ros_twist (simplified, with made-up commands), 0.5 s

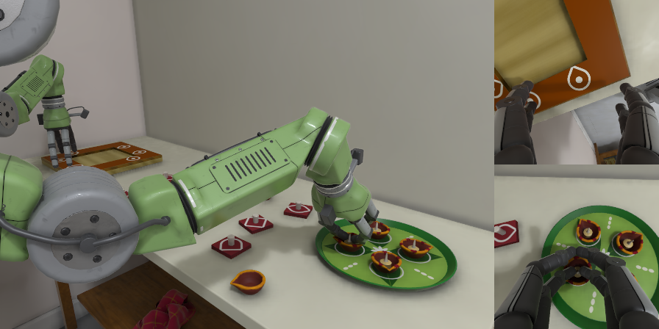R 547 -369 43, 61 -5 -79, -8 -100 0, 0, tips 18 -7 146, 18 6 146, -18 11 147, -18 -9 147. L 482 509 67, 4 1 -100, -58 -81 -3, 126, tips 18 74 147, 18 -74 147, -18 -74 147, -18 74 147. Base. Camera -45 -538 360, 78 54 -31, 56 -83 -1

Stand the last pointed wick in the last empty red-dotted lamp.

right_twist: {linear: {x: 0.000, y: 0.000, z: 0.000}, angular: {x: 0.00, y: 0.00, z: 0.00}}
right_gripper: {position: 0.007}
right_thumb: {thumb_x: 0.000, thumb_y: -0.013, thumb_z: 0.004}
right_index: {index_x: 0.000, index_y: 0.014, index_z: 0.005}
right_middle: {middle_x: 0.000, middle_y: 0.012, middle_z: 0.005}
right_ring: {ring_x: 0.000, ring_y: -0.017, ring_z: 0.005}
left_twist: {linear: {x: 0.000, y: 0.000, z: 0.000}, angular: {x: 0.00, y: 0.00, z: 0.00}}
left_gripper: {position: 0.126}
left_thumb: {thumb_x: 0.000, thumb_y: 0.000, thumb_z: 0.000}
left_index: {index_x: 0.000, index_y: 0.000, index_z: 0.000}
left_middle: {middle_x: 0.000, middle_y: 0.000, middle_z: 0.000}
left_ring: {ring_x: 0.000, ring_y: 0.000, ring_z: 0.000}
cmd_vel: {linear: {x: 0.000, y: 0.000}, angular: {z: 0.000}}
